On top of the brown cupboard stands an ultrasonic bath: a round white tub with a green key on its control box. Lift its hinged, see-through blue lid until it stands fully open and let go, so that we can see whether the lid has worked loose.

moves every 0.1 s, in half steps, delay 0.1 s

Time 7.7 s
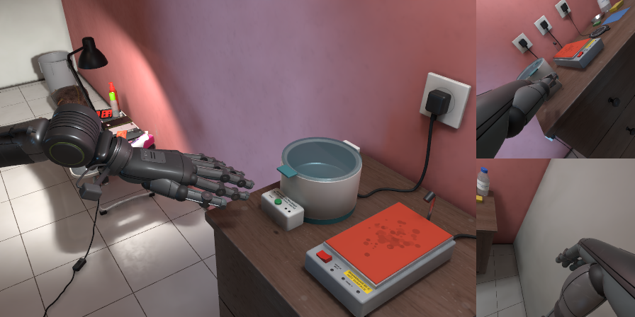C532 R511553173500600500598500479114t518487647i525624648m505625649r485625645l467623622e411539175 L473625395518598508405520477033t566377589i532334621m505318621r479327616l452354601e352583392

L554510508
L564508511500498500500
L565502513
L559494514
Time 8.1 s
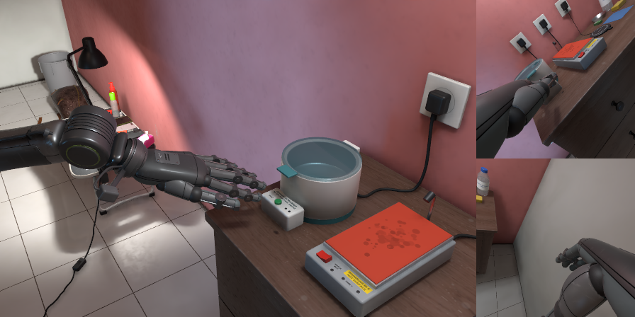C532 R511553173500600500598500479114t518487647i525624648m505625649r485625645l467623622e411539175 L480627396518598508405520476033t566377589i532334621m505318621r479327616l452354601e360586396

L544480512502500498500
L528468510
L515454508501500496500
L509442507501498496500
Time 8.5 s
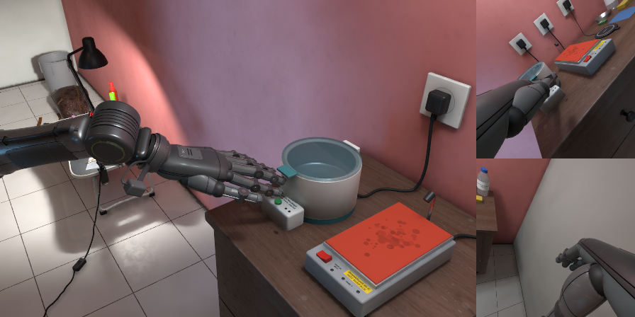C532 R511553173500600500598500479114t518487647i525624648m505625649r485625645l467623622e411539175 L488625398519598508405520476033t566377589i532334621m505318621r479327616l452354601e369589402

L514428510501498494500
L522416515503498493500
L535406521503498492500m499499499
L546400528504498489500
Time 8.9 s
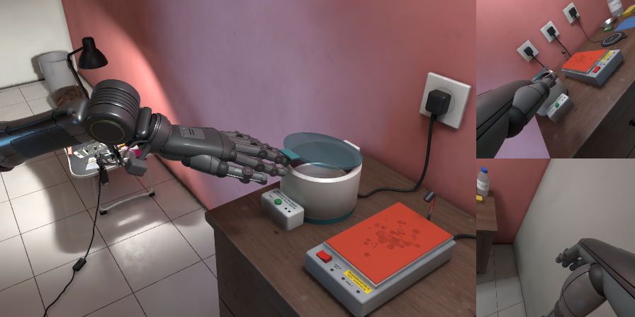C532 R511553172500600500598500479114t518487647i525624648m505625649r485625645l467623622e411539175 L490614399521597509406523475033t566377589i532334621m506318622r479327616l452354601e372589405

L558402536504498487500
L567406543506498487500m500499499
L578418549506498487500
L587430554506498487500
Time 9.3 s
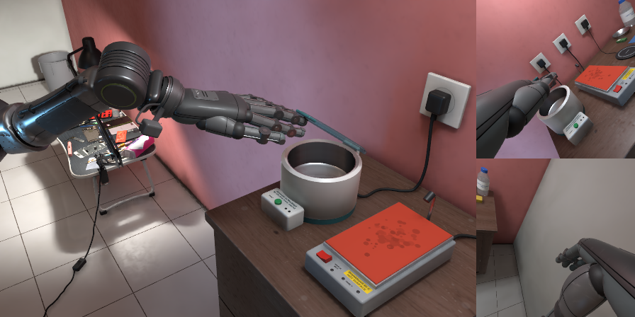C532 R511553173500600500598500479114t518487647i525624648m505625649r485625645l467623622e411539175 L499599404527596512408529475033t566377589i532334621m505317621r479327616l452354601e385589417

L593446557504498485500
L593460559504498485500
L589474556504498487500
L580486553504498489500m500501500
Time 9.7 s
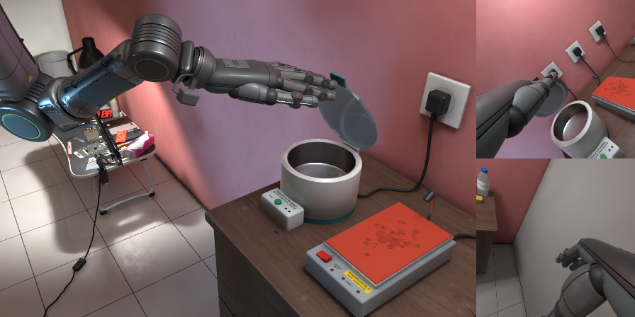C532 R511553173500600500598500479114t518487647i525624648m505625649r485625645l467623622e411539175 L514589413534593515410536475034t566377589i532334621m505317621r479327616l452354601e401585434

L567494545503498490500
L556500536503498492500
L541502528
L531502522501500494500
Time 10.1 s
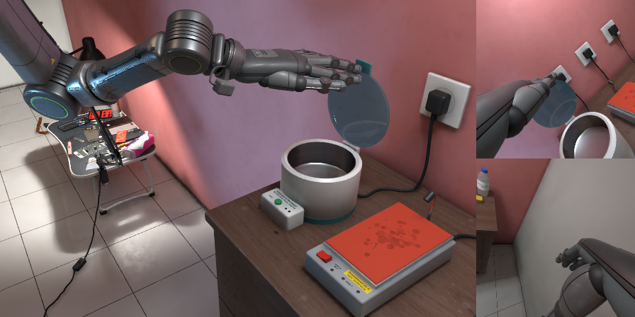C532 R511553173500600500598500479114t518487647i525624648m505625649r485625645l467623622e411539175 L526588421538591517412541475033t566377589i532334621m505318621r479327616l452354601e410580442

L518500514501500496500
hold
hold
hold
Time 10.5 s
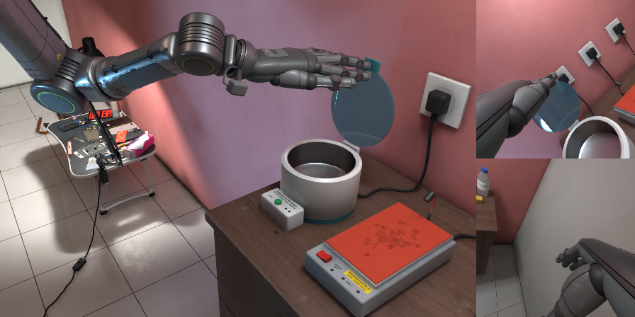C532 R511553173500600500598500479114t518487647i525624648m505625649r485625645l467623622e411539175 L530588424540590518413543475033t566377589i532334621m505318621r479327616l452354601e412578444

L485502492500500498500
L467506481
L440510462501500494500
L418512447503500492500
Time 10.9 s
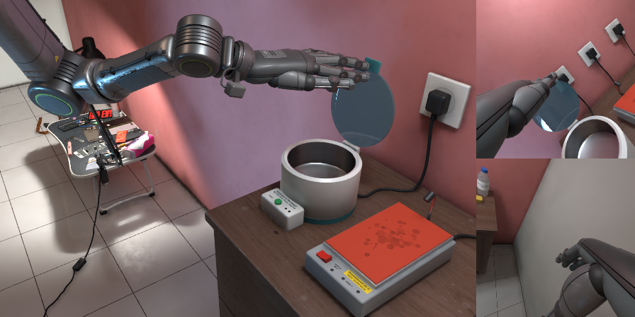C532 R511553173500600500598500479114t518487647i525624648m505625649r485625645l467623622e411539175 L529589423540590518414544475033t566377589i532334621m505318621r479327616l452354601e410580443

L397516434503502492500
L388518427503502492500
L386520426501502492500
L391520429501500492500
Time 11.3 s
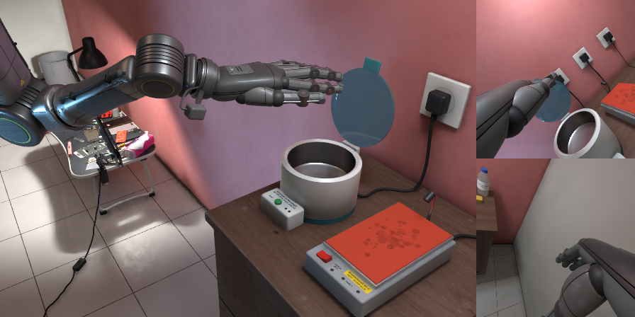C532 R511553173500600500598500479114t518487647i525624648m505625649r485625645l467623622e411539175 L515591413545587519416548476033t566377589i532334621m505318621r479327616l452354601e393587426

L402516439
R498498502 L418514449499500496500i500496495
L438510463499500496500
L456510474
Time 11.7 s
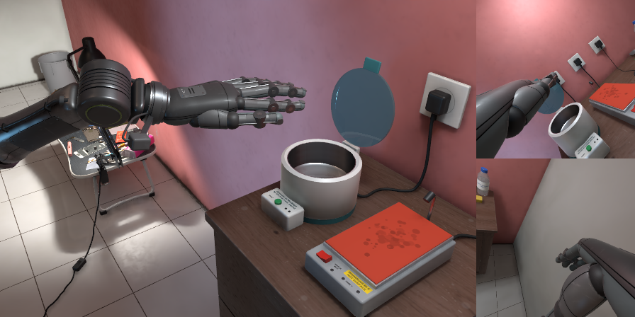C532 R511553172500600500598500479114t518487647i525624648m505625649r485625645l467623622e411539175 L499593402548585520418552477033t566377589i532333621m505318621r479327616l452354601e371590400

L474506486
hold
hold
hold
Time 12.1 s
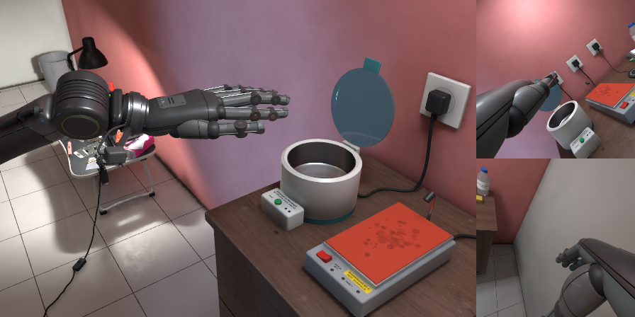C532 R511553172500600500598500479114t518487647i525624648m505625649r485625645l467623622e411539175 L493595398549585520418553477033t566377589i531333620m505318621r479327616l452354601e364588390

hold
hold
hold
hold
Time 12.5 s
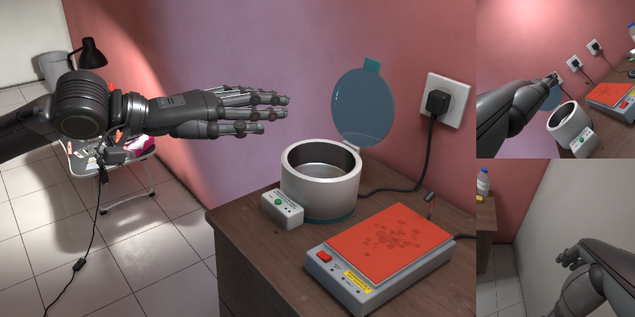C532 R511553173500600500598500479114t518487647i525624648m505625649r485625645l467623622e411539175 L493595398549585519418553477033t566377589i531333620m505318621r479327616l452354601e363588390

hold
hold
hold
hold
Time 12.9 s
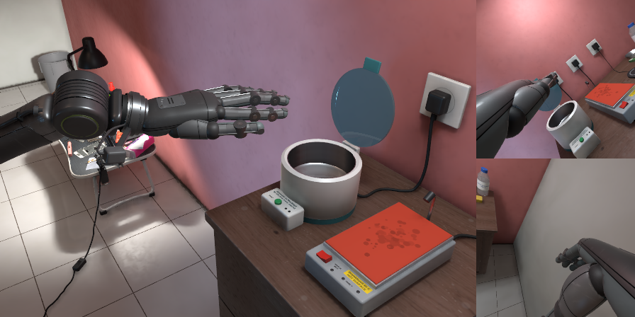C532 R511553173500600500598500479114t518487647i525624648m505625649r485625645l467623622e411539175 L493595398549585519418553477033t566377589i531333620m505318621r479327616l452354601e363588390

done
